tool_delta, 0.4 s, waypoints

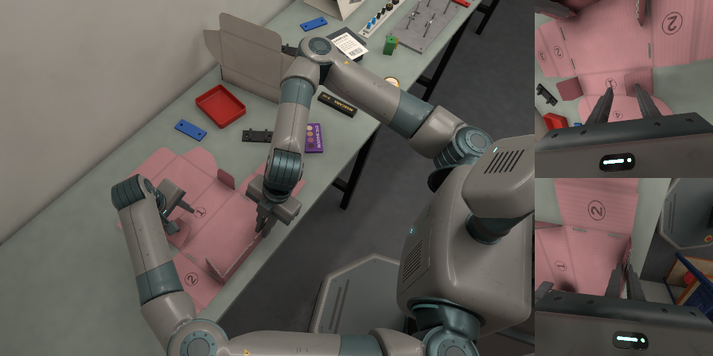R -4 979 425, -18 98 -13, 79 6 -61, 12. L -219 972 453, 19 95 24, -59 31 -75, 50. Base. Camera 1825, 1 86 51, 100 -1 0

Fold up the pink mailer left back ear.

R500500502499500500488 L487544491476520497493 B500500500
